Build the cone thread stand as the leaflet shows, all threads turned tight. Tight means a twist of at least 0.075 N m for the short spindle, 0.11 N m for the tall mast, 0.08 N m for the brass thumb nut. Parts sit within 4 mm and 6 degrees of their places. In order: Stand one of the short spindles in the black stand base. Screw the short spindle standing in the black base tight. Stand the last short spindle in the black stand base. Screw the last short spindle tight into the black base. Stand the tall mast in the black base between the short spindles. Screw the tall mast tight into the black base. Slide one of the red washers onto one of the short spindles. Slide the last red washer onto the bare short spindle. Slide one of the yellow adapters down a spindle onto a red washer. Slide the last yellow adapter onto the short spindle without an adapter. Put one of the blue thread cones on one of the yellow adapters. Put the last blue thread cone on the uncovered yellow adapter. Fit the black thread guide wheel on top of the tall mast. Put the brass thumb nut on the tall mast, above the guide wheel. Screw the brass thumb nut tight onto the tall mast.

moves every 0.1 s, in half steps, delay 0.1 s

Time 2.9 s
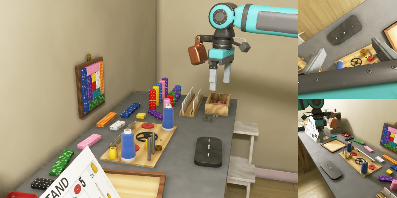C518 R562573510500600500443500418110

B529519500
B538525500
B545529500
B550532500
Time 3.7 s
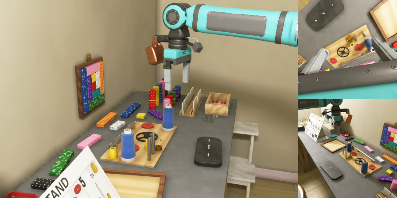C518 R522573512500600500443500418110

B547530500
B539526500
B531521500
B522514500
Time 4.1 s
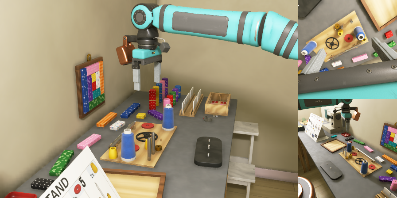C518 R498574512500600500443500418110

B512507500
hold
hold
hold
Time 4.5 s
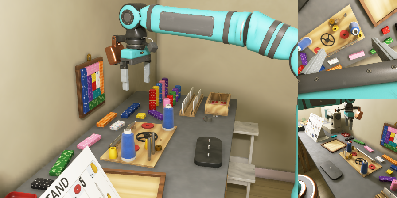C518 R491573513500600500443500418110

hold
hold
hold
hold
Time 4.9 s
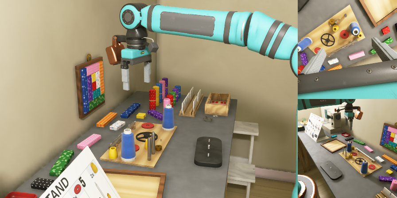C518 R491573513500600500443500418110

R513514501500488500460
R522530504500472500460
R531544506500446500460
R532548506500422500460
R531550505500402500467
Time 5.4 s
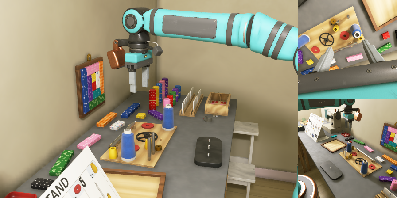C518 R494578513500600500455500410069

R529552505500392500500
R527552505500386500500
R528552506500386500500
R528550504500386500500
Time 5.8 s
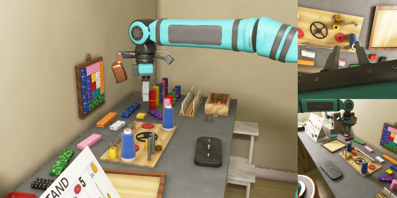C518 R498587514500600500516500401036

R526550505500386500500
R523552504500386500500
R520556503500390500500
R518562503500406500500
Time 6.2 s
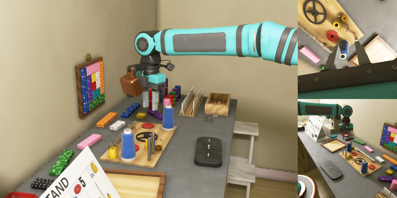C518 R503597515500600500575500434036

R517566504500426500500
R512558501500456500500
R506544500
R504526499500494500500
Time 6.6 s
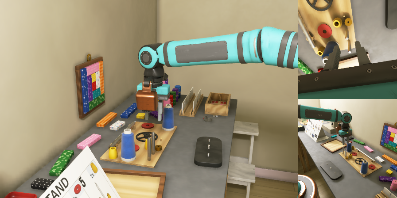C518 R505608516500600500597500476036

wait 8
R502496498
hold
hold
R502496498
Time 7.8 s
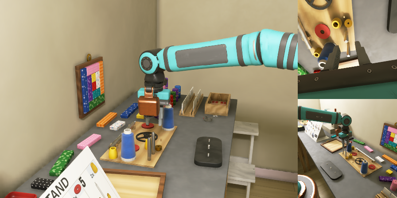C518 R506611516500600500598500479036

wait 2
R500520500
R498542502
R497564503
R498572500
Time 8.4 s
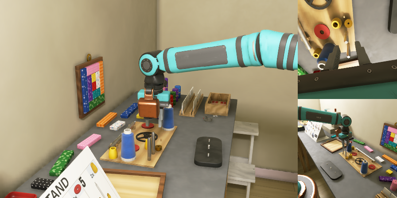C518 R506614516500600500598500479036

R500566498
R502550498500500500500
R502526500
R502510500
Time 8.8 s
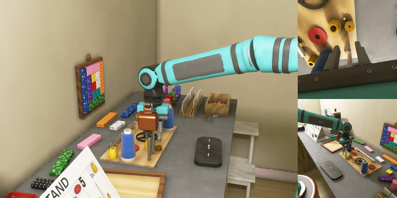C518 R505626516500600500598500479036

hold
hold
R502498498500500500464
hold
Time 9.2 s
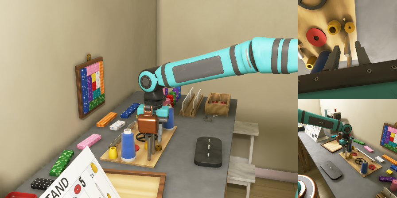C518 R505627517500600500598500479036

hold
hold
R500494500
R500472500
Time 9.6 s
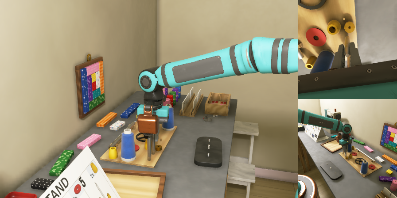C518 R505627516500600500598500479013

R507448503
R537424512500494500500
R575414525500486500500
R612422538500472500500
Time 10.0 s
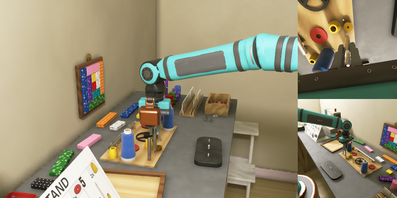C518 R508619518500600500598500481014

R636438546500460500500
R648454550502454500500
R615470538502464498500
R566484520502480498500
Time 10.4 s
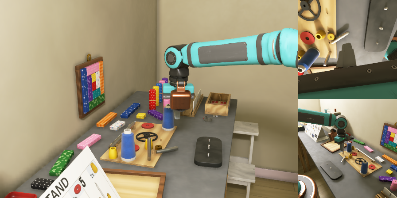C518 R531608526499600500600501503000

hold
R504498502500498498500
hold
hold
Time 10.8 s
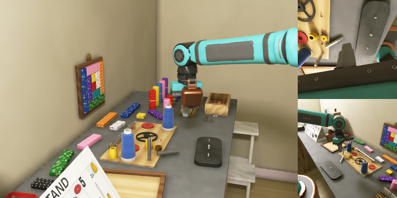C518 R536607527500600500600500509000

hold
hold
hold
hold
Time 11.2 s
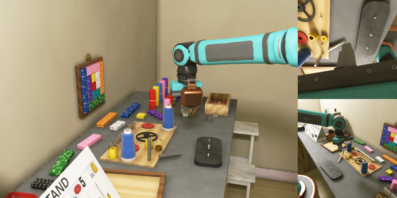C518 R536607527500600500600500509000

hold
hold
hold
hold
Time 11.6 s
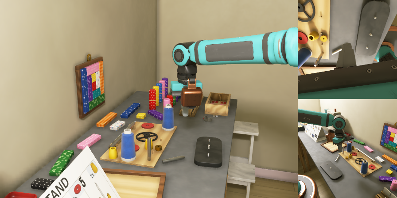C518 R536607527500600500600500509000

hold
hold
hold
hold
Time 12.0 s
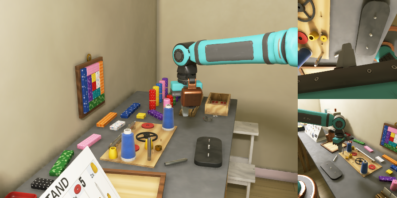C518 R536607527500600500600500509000

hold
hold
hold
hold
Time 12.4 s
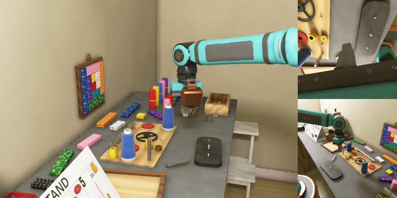C518 R536607527500600500600500509000

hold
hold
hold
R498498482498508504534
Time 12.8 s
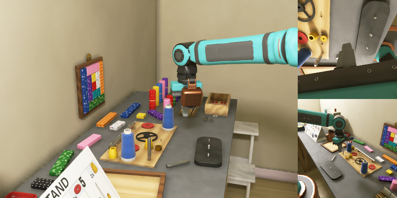C518 R536607527500600500600500509000

R495500463495518510500
R491508443488538519500
R487518435483560529500
R483530432472578534500
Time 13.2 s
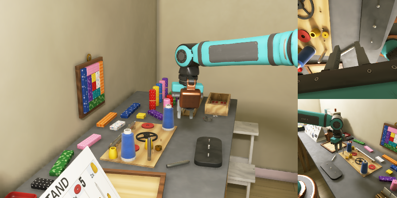C518 R534608521493600496600507495034

R483532431464586538500
R482536432456588538500
R482536434449588535500
R483540438444584531500
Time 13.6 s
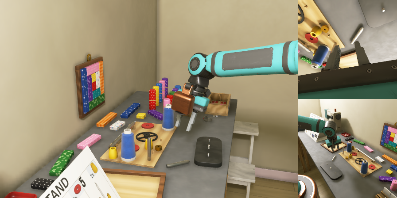C518 R531614510467593485581520444034

R483542444442576527500
R487550452450560522500
R491556461461544517500
R495552476476526509500
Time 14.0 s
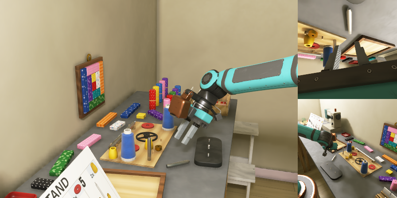C518 R528622500445580476547506412034

R499542488
R502524496
hold
hold
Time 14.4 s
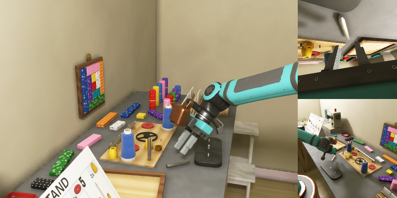C518 R528629498441577475539500408034

hold
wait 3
R501514498
R499530497
R499548497499500502500
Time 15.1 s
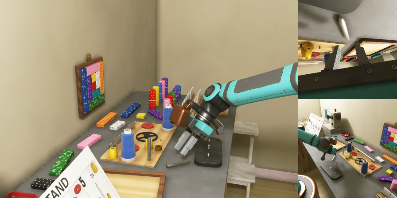C518 R528631498441577475539500408034

R499554497
R499546497
R501534498
R501518498
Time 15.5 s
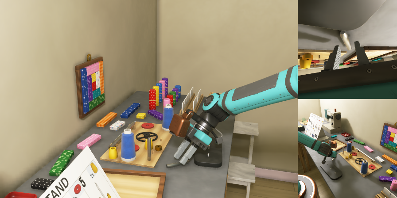C518 R527639498441576475539500408034

hold
hold
hold
R501498498500500500466
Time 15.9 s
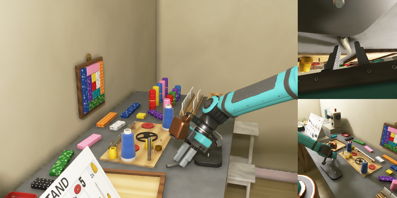C518 R527641498441576475539500408034

hold
hold
hold
R503496499
R503478499
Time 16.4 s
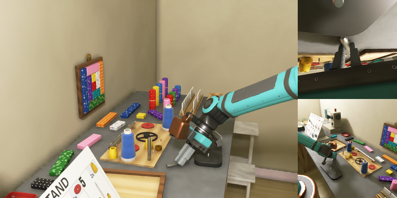C518 R527641498441576474539500408013

R504456502502500496500
R516432518508500482500
R533420536512500462500
R551426554521502437500
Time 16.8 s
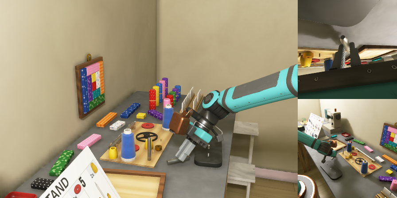C518 R528635499443579475539500408013

R561440565529504417500
R570452576535504404500
R575456581539506397500
R576454585541506394500
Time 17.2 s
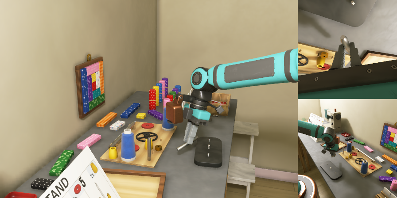C518 R537625509482598489538496407013

R577452584543506394500
R577448586543504396500
R576450586542504400500
R566466579533502420500
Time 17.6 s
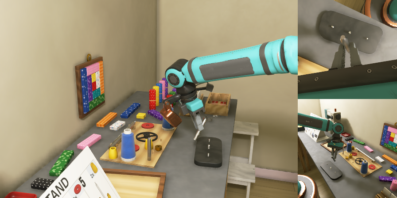C518 R551617523542590512532497405013

R555490569522502446500
R536512545512500470500
R520526523
R506522506
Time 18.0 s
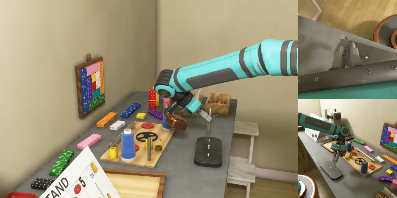C518 R560614536572566523530500405013

hold
hold
R503500499
hold
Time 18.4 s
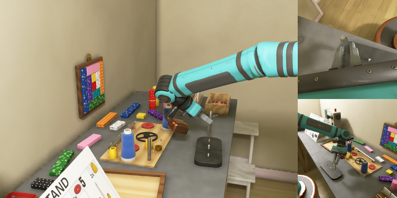C518 R561617537573564524531500405013

hold
R501498498
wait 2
R501512498
R501526498
R501534498
R501530496
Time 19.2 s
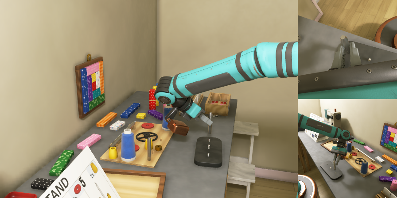C518 R561619537573564524531500405013

R501518496499500502500
hold
R501500498
hold
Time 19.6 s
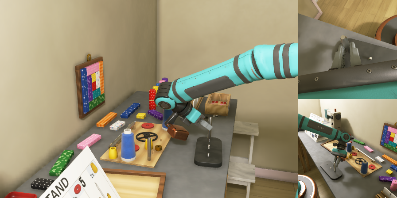C518 R561623536573564523531500405013

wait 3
R503500499
R503504499
R501508498
R501508498
